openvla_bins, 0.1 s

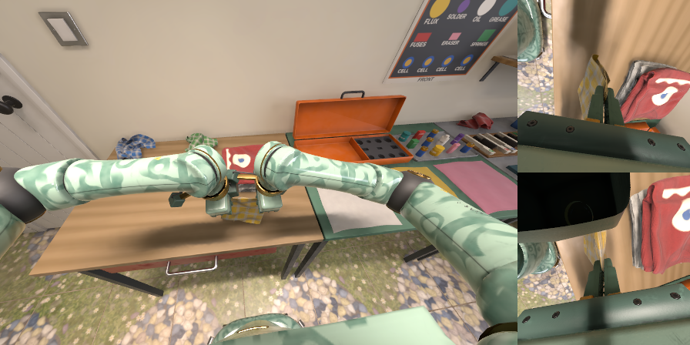R 3 79 500, -17 44 88, -14 -90 42, 4. L -87 81 493, 8 40 91, -14 -90 41, 4. Base. Head -8 48. Camera 1349, 0 -67 -74

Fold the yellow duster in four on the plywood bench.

127 124 135 135 127 129 0 128 124 135 136 128 128 0 128 128 128 128 128
